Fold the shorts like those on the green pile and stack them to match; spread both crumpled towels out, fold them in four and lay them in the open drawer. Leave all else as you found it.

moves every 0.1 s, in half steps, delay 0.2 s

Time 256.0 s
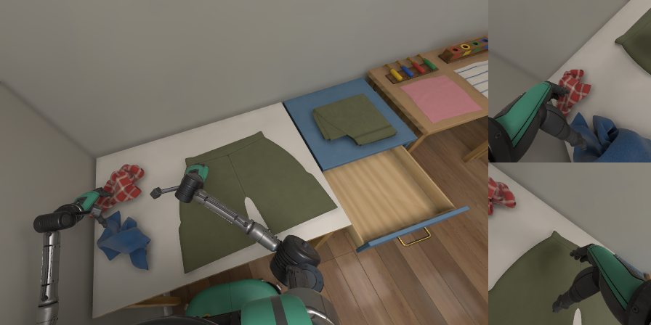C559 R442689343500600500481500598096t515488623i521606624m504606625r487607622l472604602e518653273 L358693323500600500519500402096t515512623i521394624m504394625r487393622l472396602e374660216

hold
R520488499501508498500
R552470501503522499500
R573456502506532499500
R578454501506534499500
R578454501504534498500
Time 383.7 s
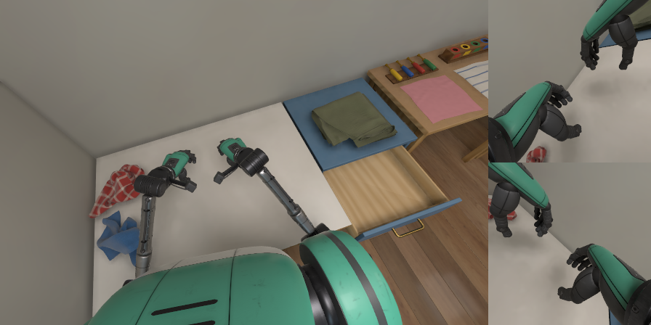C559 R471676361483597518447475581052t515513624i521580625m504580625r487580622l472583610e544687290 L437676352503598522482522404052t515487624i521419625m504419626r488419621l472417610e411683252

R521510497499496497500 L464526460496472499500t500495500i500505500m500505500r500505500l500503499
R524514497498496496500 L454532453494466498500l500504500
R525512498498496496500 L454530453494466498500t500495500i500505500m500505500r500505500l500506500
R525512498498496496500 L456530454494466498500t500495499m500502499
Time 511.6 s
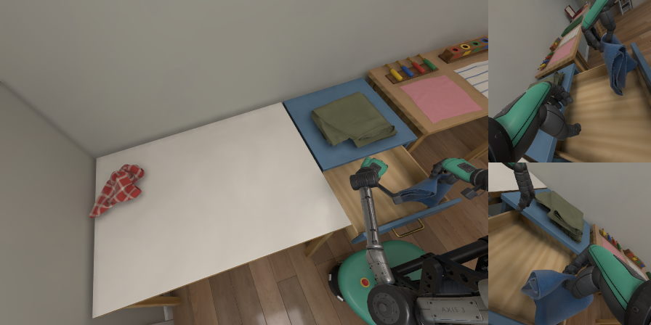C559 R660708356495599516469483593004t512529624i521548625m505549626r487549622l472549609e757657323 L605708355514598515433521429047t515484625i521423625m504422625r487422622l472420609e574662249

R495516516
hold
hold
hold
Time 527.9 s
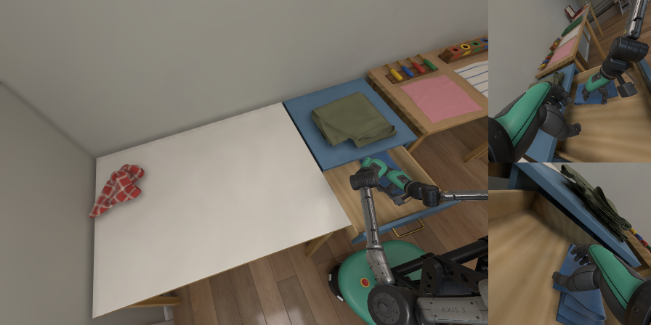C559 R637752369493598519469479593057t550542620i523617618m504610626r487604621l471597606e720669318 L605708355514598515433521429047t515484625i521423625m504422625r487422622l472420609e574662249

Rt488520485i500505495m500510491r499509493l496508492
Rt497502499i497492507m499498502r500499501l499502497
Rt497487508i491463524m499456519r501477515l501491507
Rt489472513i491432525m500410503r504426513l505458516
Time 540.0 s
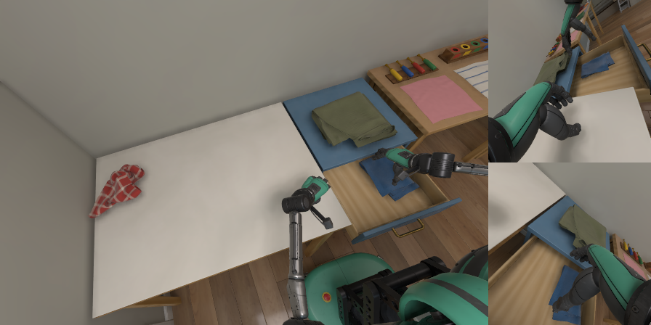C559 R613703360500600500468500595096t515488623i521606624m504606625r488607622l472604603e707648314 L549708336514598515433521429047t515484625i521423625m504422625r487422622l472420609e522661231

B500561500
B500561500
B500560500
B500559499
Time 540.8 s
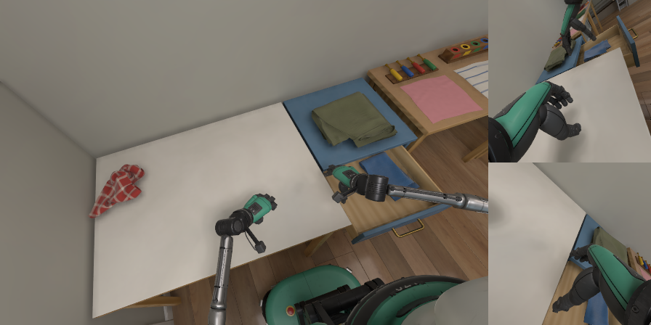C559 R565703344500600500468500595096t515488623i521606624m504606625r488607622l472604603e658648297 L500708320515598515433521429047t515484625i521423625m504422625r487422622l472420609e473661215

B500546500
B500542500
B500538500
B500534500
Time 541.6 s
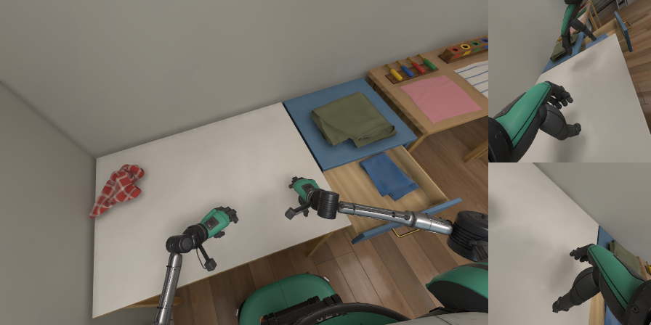C559 R532703333500600500468500595096t515488623i521606624m504606625r488607622l472604603e624648286 L467708309515598515433521429047t515484625i521423625m504422625r487422622l472420609e438661204

B500509500
hold
B505506500
B514514500
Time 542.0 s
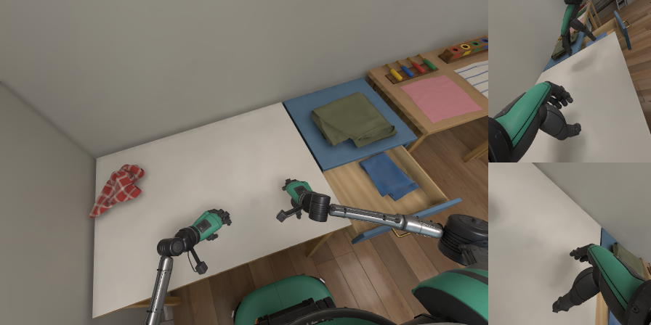C559 R527703331500600500468500595096t515488623i521606624m504606625r488607622l472604603e618648284 L462708307515598515433521429047t515484625i521423625m504422625r487422622l472420609e432661201

B523525500
B531534500
B536540500
B538541500
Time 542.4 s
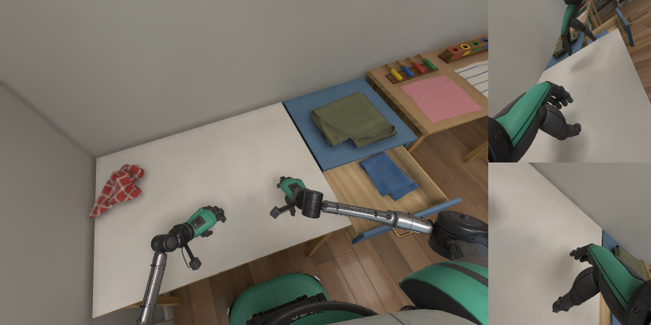C559 R519703335499600500468499595096t515488623i521606624m504606625r488607622l472604603e611648287 L455707311514598516433521429047t515484625i521423625m504422625r487422622l472420609e425661205

B535539500
B531534500
B525527500
B516517500
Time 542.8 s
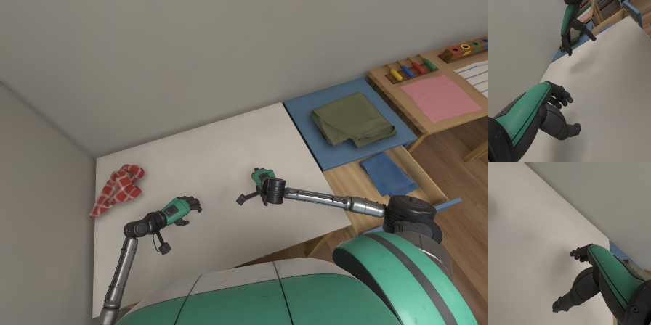C559 R496703345500600500468500595096t515488623i521606624m504606625r488607622l472604603e589648296 L432708321515598515433521429047t515484625i521423625m504422625r487422622l472420609e404661214

B507507500
hold
hold
hold
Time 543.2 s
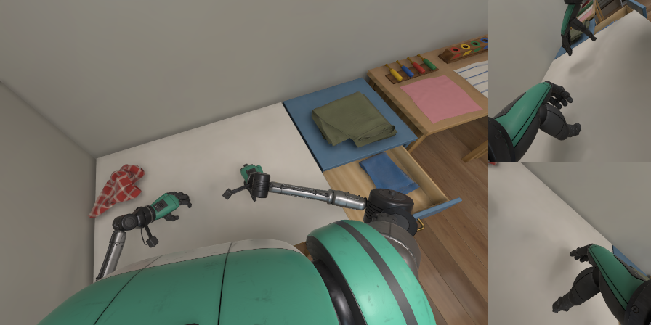C559 R488703349500600500468500595096t515488623i521606624m504606625r488607622l472604603e579648301 L423709325515598515433521429047t515484625i521423625m504422625r487422622l472420609e394661219

hold
hold
hold
hold
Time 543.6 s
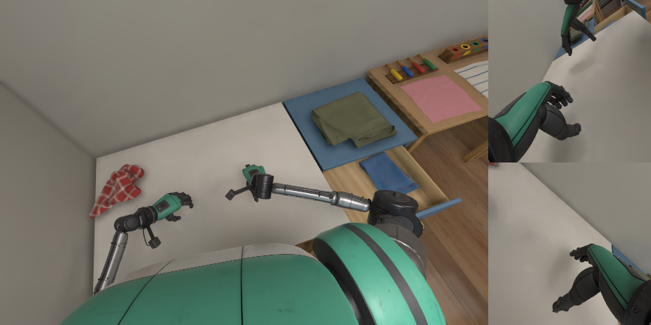C559 R489703348499600500468500595096t515488623i521606624m504606625r488607622l472604603e580648301 L425708324514598515433521429047t515484625i521423625m504422625r487422622l472420609e394662218

hold
hold
hold
hold
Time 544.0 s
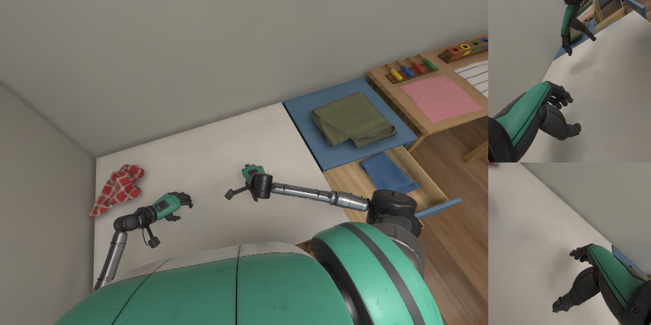C559 R489703349499600500468500595096t515488623i521606624m504606625r488607622l472604603e579648301 L425708324514598515433521429047t515484625i521423625m504422625r487422622l472420609e394661219

hold
hold
hold
hold
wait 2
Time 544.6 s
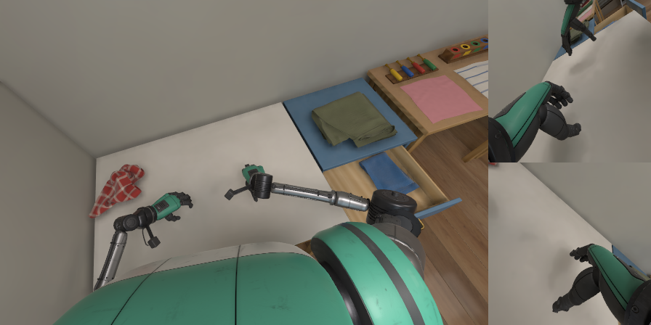C559 R489703349500600500468500595096t515488623i521606624m504606625r488607622l472604603e580648301 L425708324514598515433521429047t515484625i521423625m504422625r487422622l472420609e394661218

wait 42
L480490513503486499500
L459482526507474497500
L450478532507468497500
L452480533507468497500
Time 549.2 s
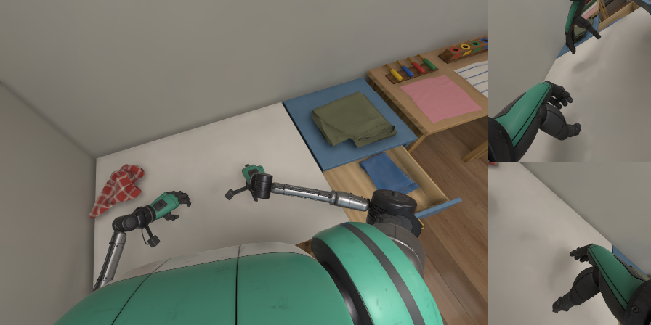C559 R489703349500600500468500595096t515488623i521606624m504606625r488607622l472604603e580648301 L422707326514597518438522425047t515484625i521423625m504422625r487422622l472420609e394661218

L452478533507468497500
L453478531507468497500
L453478531508468498500
L450480532508468498500
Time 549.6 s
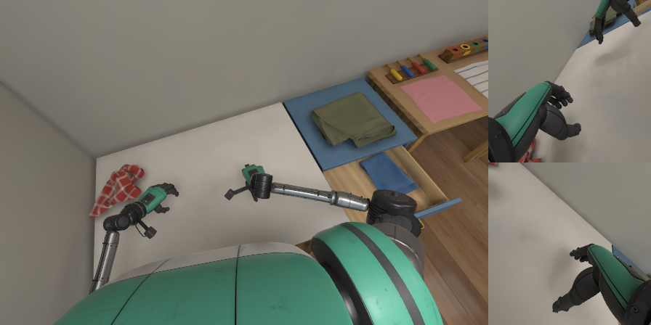C559 R489703349500600500468500595096t515488623i521606624m504606625r488607622l472604603e580648301 L411702334511596525458528414047t515484625i521423625m504422625r487422622l472420609e395662218

L451480530507468497500
L450480532507468497500
L443490536504468501500
L434500543502468501500
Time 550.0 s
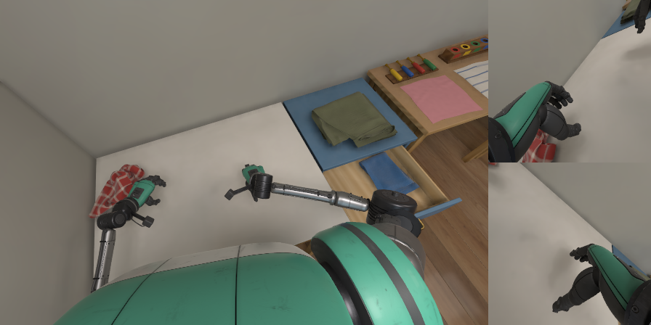C559 R489703349500600500468500595096t515488623i521606624m504606625r488607622l472604603e580648301 L401698341507594532480533408047t515484625i521423625m504422625r487422622l472420609e397664220

L429504547500466500500
L427506545500466500500
L428506544499466502500
L427506543501468503500
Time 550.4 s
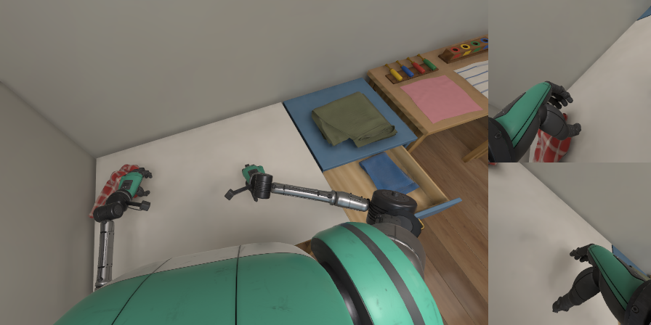C559 R489703349500600500468500595096t515488623i521606624m504606625r488607622l472604603e580648301 L386698350500594534503534406047t515484625i521423625m504422625r487422622l472420609e401666227

L425506544501468503500
L431506543500468500500
L458502527500480500500
hold
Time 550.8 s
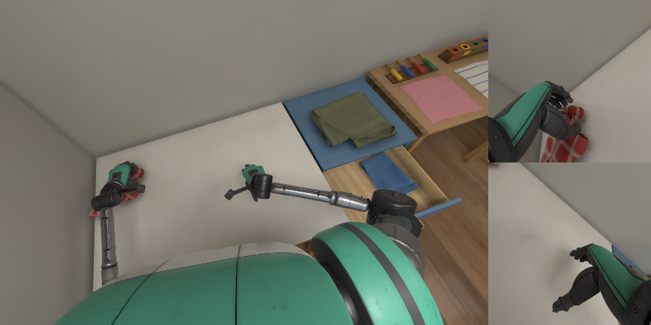C559 R489703349500600500468500595096t515488623i521606624m504606625r488607622l472604603e579648301 L371699360491594533524534409047t515484625i521423625m504422625r487422622l472420609e404666240

L498500499501498503500
hold
hold
hold
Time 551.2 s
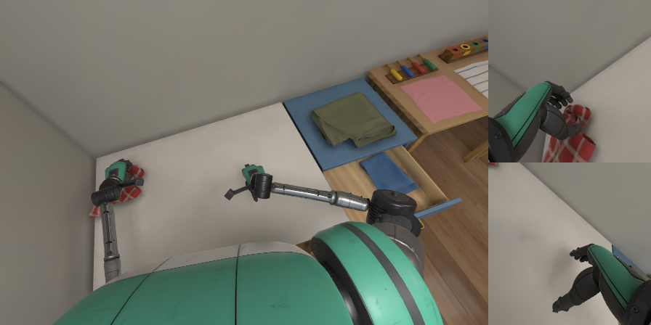C559 R489703349500600500468500595096t515488623i521606624m504606625r488607622l472604603e580648301 L367699362489594532530534411047t515484625i521423625m504422625r487422622l472420609e406665245

hold
hold
hold
hold
hold
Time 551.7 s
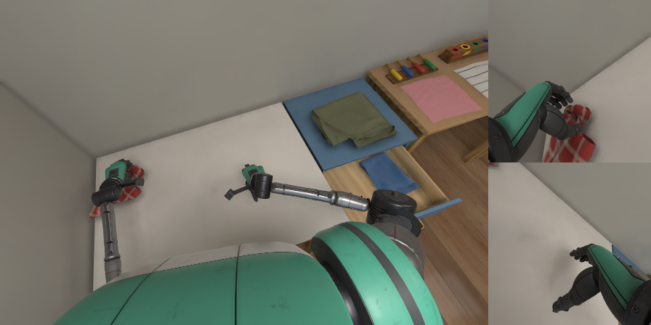C559 R489703349500600500468500595096t515488623i521606624m504606625r488607622l472604603e580648301 L367699362489594532530534411047t515484625i521423625m504422625r487422622l472420609e406665245

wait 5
L492522487486508496500t500498500i500501500m500501500r500502500l500501500
L484546473474516492500t500496500i500502500l500503500
L479556467469518492500t501485497i500507499m500504499
L480554468471518490500t500496500i500502500m500501500
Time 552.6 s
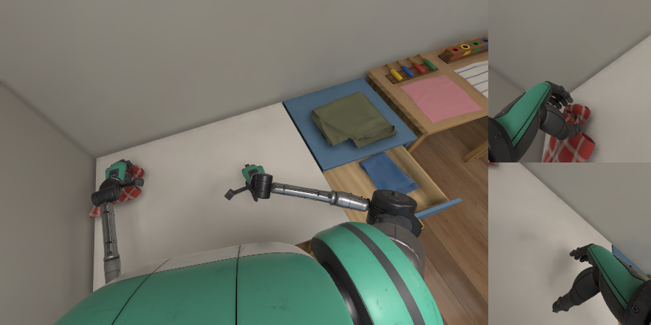C559 R489703349499600500468500595096t515488623i521606624m504606625r488607622l472604603e580648301 L367701361490595529528531409046t515484625i521423625m504422625r487422622l472420609e405664245

L489548481480512494500t500503500m500501500
L497542493
L501538498i500499500
L500536500
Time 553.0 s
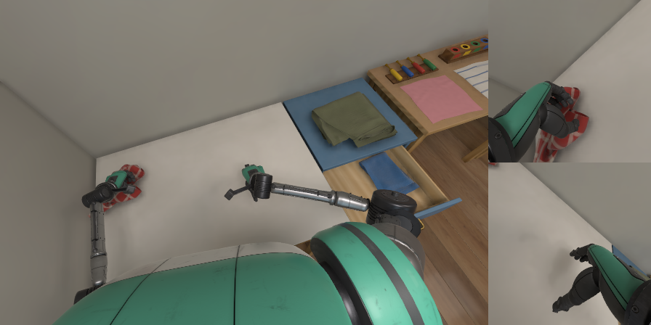C559 R489703349500600500468500595096t515488623i521606624m504606625r488607622l472604603e580648301 L363713355498599510518511402037t515478624i521426625m504424625r487424622l472422609e398659248

L500536500
L500534500
L500522500
hold
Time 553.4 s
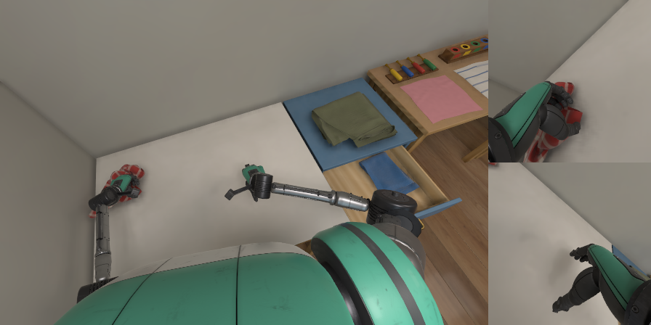C559 R489703349500600500468500595096t515488623i521606624m504606625r488607622l472604603e580648301 L363721355498599510518510402042t515482624i521425625m504424625r487424622l472423609e400659250

Lr500501500
hold
hold
Lr501500499
hold
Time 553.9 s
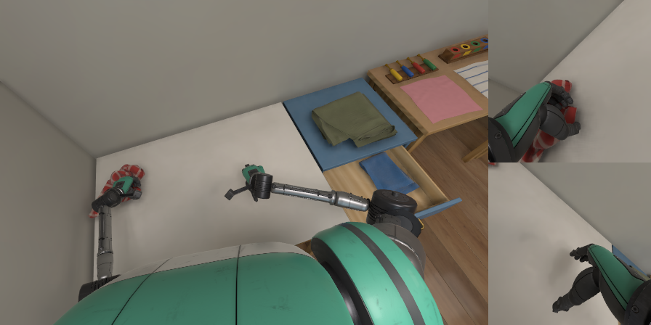C559 R489703349500600500468500595096t515488623i521606624m504606625r488607622l472604603e580648301 L363724355498599510518510402042t515482624i521425625m504424625r488425621l472423609e400659251

hold
hold
Lr499500501
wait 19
L498500499t500499500i500501500m500501500r500502500l500502500
L495500497t500495500i500505500m500505500r500506500l500505500
L492498497
L494498498t500496500i500505500m500505500r500506500l500505500
Lt500496500i500505500m500505500r500506500l500505500
